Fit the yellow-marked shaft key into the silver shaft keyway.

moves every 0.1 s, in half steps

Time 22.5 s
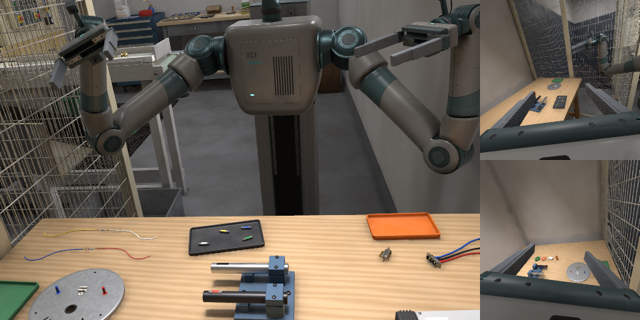C525 R408544470518521404408537491128e381612549 L569555484406517469469502595128e628628501

R499498503 L499498503500500500492
L486508499e503512512
L461522492500500500492e502526524
L433540483498502492500e498528524
L411552478493504481492e510512517
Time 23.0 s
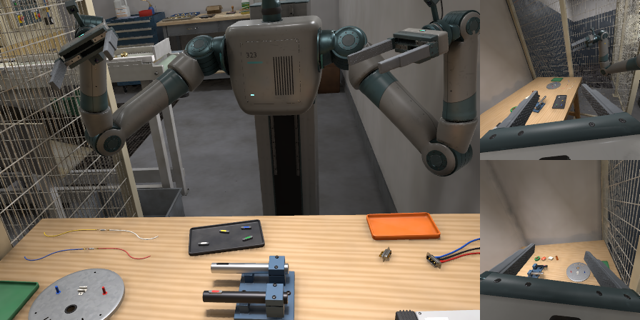C525 R408544470518521404408537491128e381612549 L562560482407519470470503595104e628631504

L397560474489504469500e505492497
L392566472485506462491e492476474
L391570471485506458500e471470454
L391572471484508456492e455466443
L392572470484506456500e465454444
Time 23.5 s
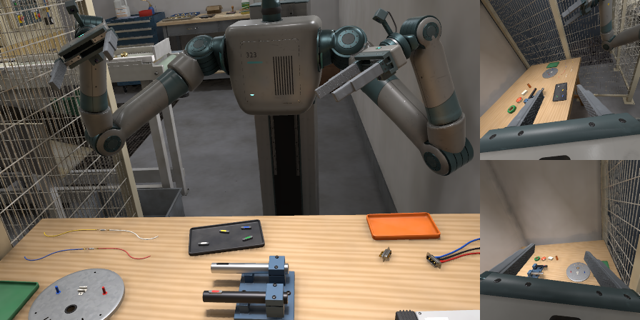C525 R408544470518521404408537491128e381611549 L538575475414542471478520595087e625626498

L394572469484506456492e468448445
L396572468484506456500e458448443
L398574467485506458492e451444443
L398576467485506458500e435452443
L400578467484508456492e430446443
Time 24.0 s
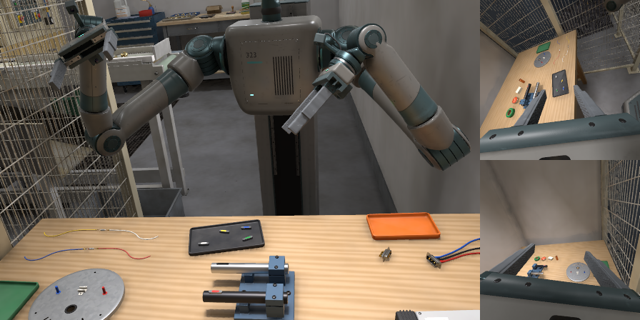C525 R408544470518521404408537491128e381611549 L515591468430564470492535593063e616615486

L404578465484508456500e422448446
L406578464484506456493e422440448
L407580463485506458500e416446454
L409582462485506458500e402458462
R504498502 L415582464486506460500e403460468
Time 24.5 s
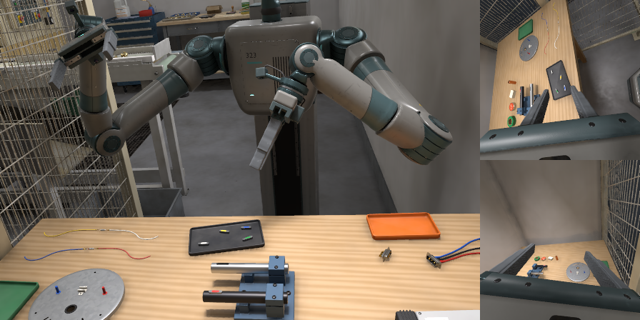C525 R407544470518521404408537491128e381611549 L495609459452581466510544589056e598604475

L423576466487506461500e412456472
L436566470488506468500e422462480
L450554473489504474500
L467538482492502482500
L482518489
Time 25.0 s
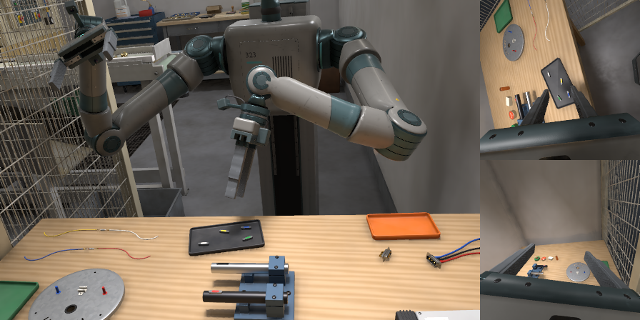C525 R407544470518521404408538491128e381611549 L483622453468587461523547586056e582598471

hold
L500500500
hold
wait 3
L504496502
hold
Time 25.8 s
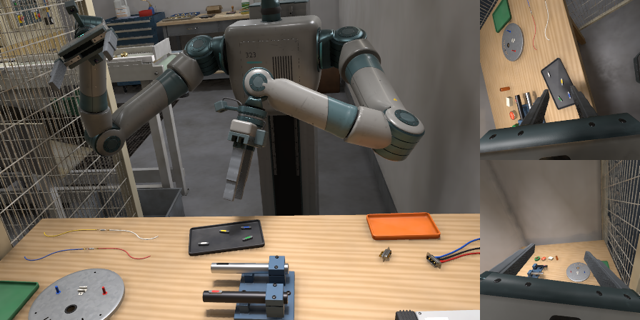C525 R407544470518521404408537491128e381611549 L482622453469586461523547585056e580598471

hold
hold
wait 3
L493508495513502499487
L481520490527504498474
L472528484537506500500
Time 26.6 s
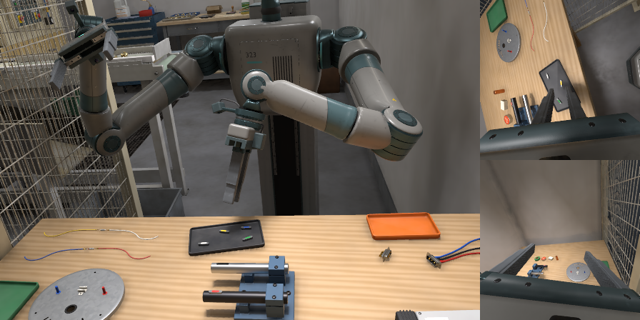C525 R408544470518521404408537491128e381611549 L480624452469590469524539589030e579598471

L472532484539506500486
L475536484539506500500
L480538489539506500500
L485540490537506500500
L489542493535504501500
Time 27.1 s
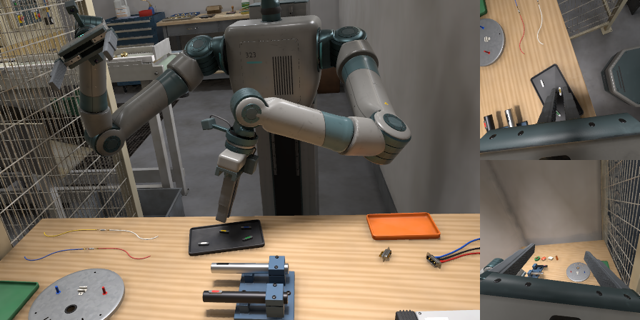C525 R408544470518521404408537491128e381611549 L475633449469595499529511595016e573599471

L493538495528504500500
L496534498519502501500
L500524500
L503516501
L503508501500500500500
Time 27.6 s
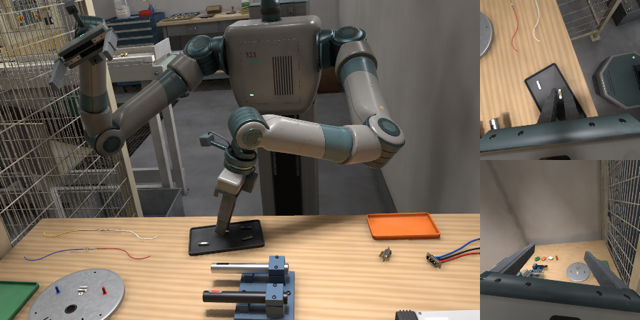C525 R408544470518521404408537491128e381611549 L474639448469594510530500595016e570602472

L503502501
hold
hold
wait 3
L503498501500500500484
hold
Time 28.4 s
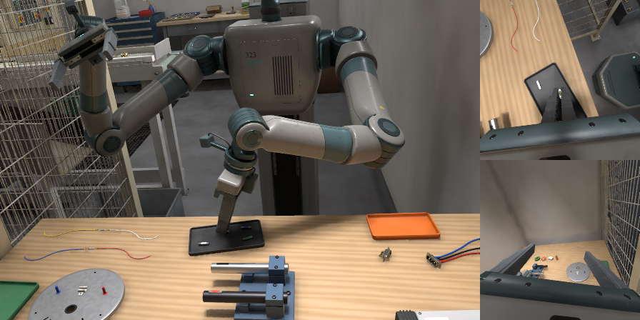C525 R407544470518521404408537491128e381611549 L474640448469595510530500595005e570602472

hold
hold
L503486501
L503468498
L504444484500496500500
L506428462500492500500
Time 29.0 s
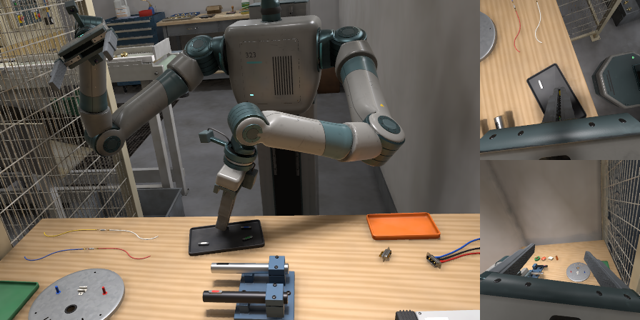C525 R408544470518521404408537491128e381611549 L474635447469595509530500596005e570599471

L509422432500488500500
L513430407500486500500
L516444387500484500500
L516462375498484501500e458442494
L516482375498484501500
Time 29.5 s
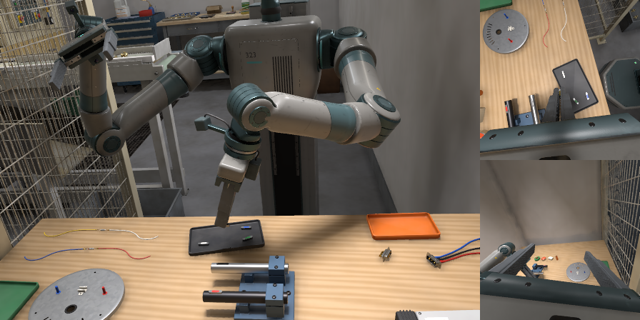C525 R408544470518521404408537491128e381611549 L477622427468595508520499598005e564586468

L515500383497486499500
L516516403496488500500
L513526430496492500500
L510528457
L505524481
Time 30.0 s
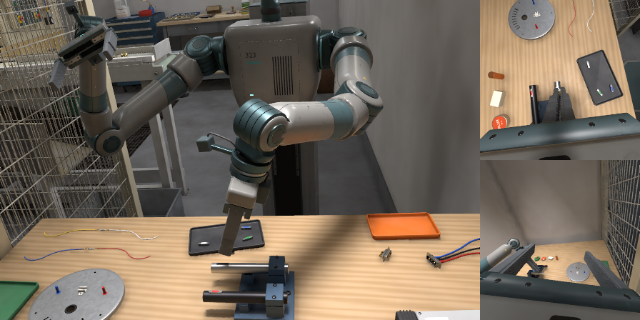C525 R407544470518521404408537491128e381611549 L479625408468594505513499599005e555578469

L503516494
hold
hold
hold
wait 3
L503498505
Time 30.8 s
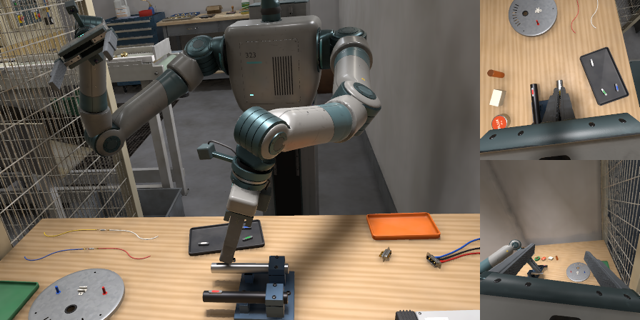C525 R407544470518521404408537491128e381611549 L479627406468595504512500599005e554579469

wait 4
L504496502
hold
hold
hold
L495500503500498496500
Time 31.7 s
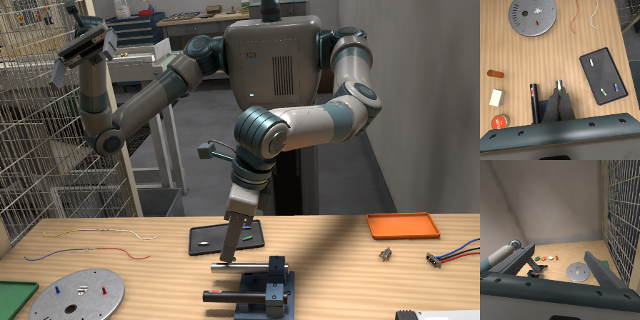C525 R408544470518521404408537491128e381611549 L479627407468595504513500599005e555579469

L486504504498498489500
L482506506498498485500
L487504505497500483500
L496504505497500488500
L500504504
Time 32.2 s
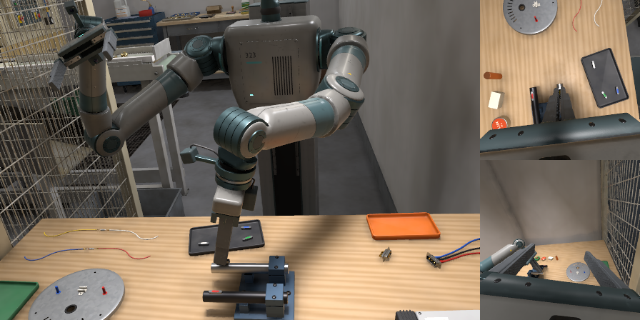C525 R407544470518521404408538491128e381611549 L476628407477597503512500599005e545574471

L502506503
L501502502
L499500503499500503500
L498498504500500504500
L500500504502498511500
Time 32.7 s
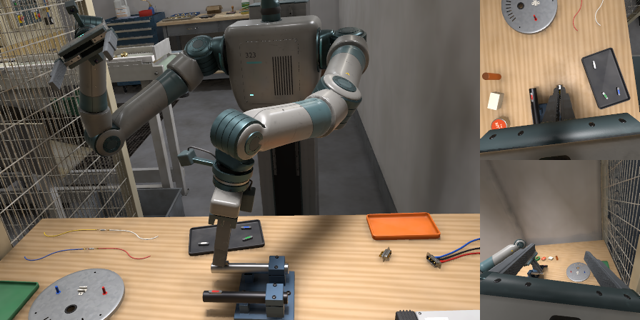C525 R407544470518521404408537491128e381611549 L475629407477597503512500599005e545575471

L502500503502498515500
L504500502502500515500
L504500502501504513500
L504504502
L504506502500500504500
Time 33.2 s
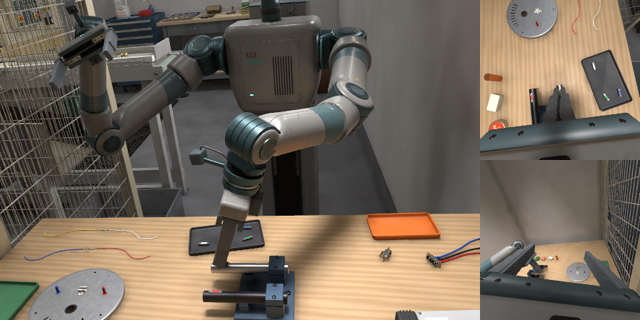C525 R407544470518521404408537491128e381611549 L476630407468595504512500599005e551579470

L504506502
R503498501
hold
hold
L504502502500500500515
L504496502499500498523
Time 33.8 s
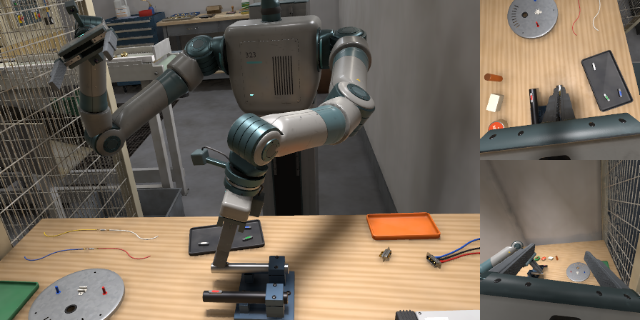C525 R407544470518521404408537491128e381611549 L476630407467594504512500599005e551579470

L505480504
L504460507496498500509
L508446509484496500500
L512444514474496499509
L515444522464494498500
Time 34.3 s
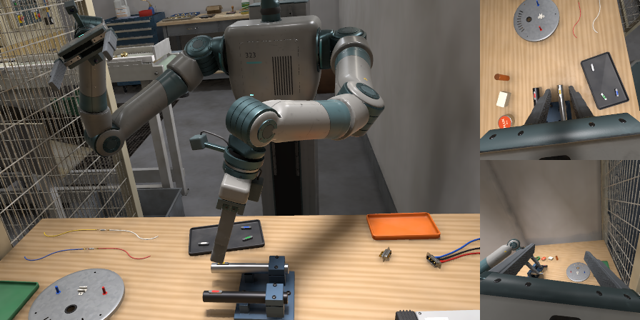C525 R407544470518521404408537491128e381611549 L476623408468595496510508599046e558579468

L518442527460494498509e574520492
L520444535456494500500e575520494
L526448541456494500509e570520497
L528456544458494499500
L528462544462494499500
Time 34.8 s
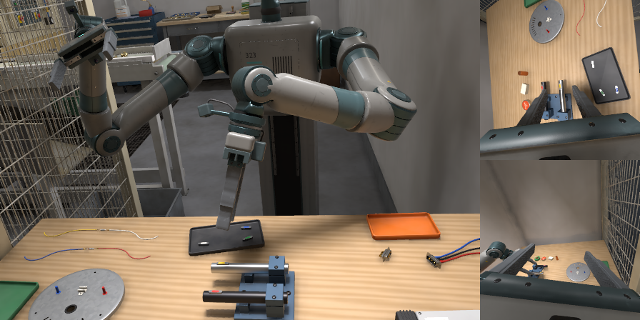C525 R407544470518521404408537491128e381611549 L481612415471589464506539592064e575583467

L521474532472496500500
L513486518
L507494508
hold
hold
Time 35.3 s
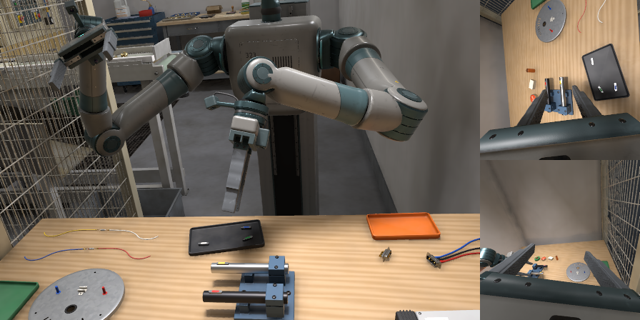C525 R407544470518521404408537491128e381611549 L483609419472584453504550586064e579584467

hold
hold
hold
hold
hold
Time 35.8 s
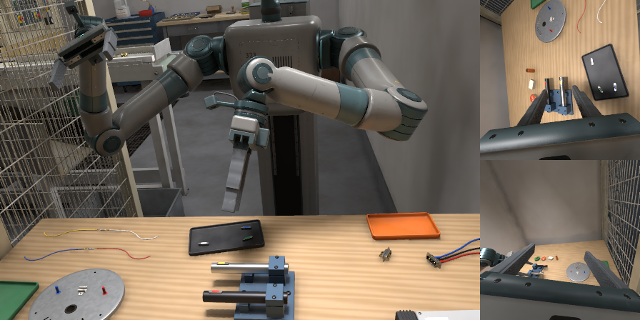C525 R407544470518521404408537491128e381611549 L483609419472584453504550587064e579584467

hold
hold
hold
hold
hold
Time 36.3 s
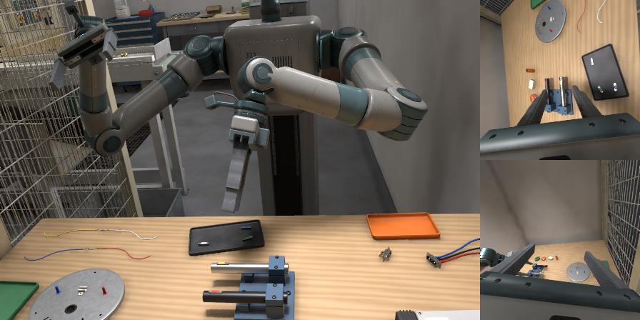C525 R407544470518521404408537491128e381611549 L483609419472584453504550587064e579584467

done
